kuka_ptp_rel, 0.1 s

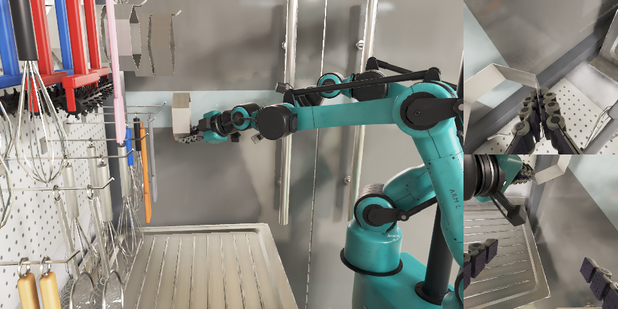R joints 39 -48 73 2 38 172, 306 -398 365, 63 -49 -61, -57 -82 7, 116. L joints -53 26 101 1 21 68, 524 -472 351, 56 -74 -36, 9 49 -87, 1. Torso joints 40. Camera 651 631 621, -23 -93 -28, -97 24 0

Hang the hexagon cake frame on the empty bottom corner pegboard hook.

L: PTP_REL {A1 0.16, A2 0.19, A3 -0.07, A4 0.39, A5 0.00, A6 -0.42}
L: GRIP(0.0)
